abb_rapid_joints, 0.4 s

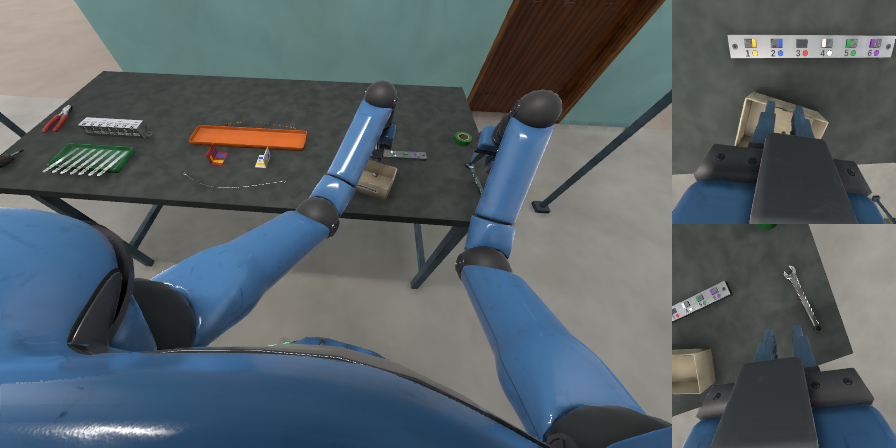R joints 3 45 91 0 -111 0, 706 -253 142, 44 -3 -90, -6 -100 0, 26. L joints -16 52 68 -3 -105 13, 718 45 83, 26 -3 -97, -3 -100 2, 26. Torso joints 523. Camera 98 17 616, 53 13 -84, 24 -97 0
T_ROB_R: MoveAbsJ [3.4,45.3,91.1,-0.1,-110.5,-0.1], vmax, fine, tool0;
T_ROB_R: g_MoveTo 25.8;
T_ROB_L: MoveAbsJ [-15.9,52.0,67.8,-2.7,-104.9,13.0], vmax, fine, tool0;
T_ROB_L: g_MoveTo 25.8;
Set_torso [523.1];

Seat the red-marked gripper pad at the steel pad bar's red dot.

T_ROB_L: MoveAbsJ [-16.3,49.4,73.4,0.0,-111.0,11.4], vmax, fine, tool0;
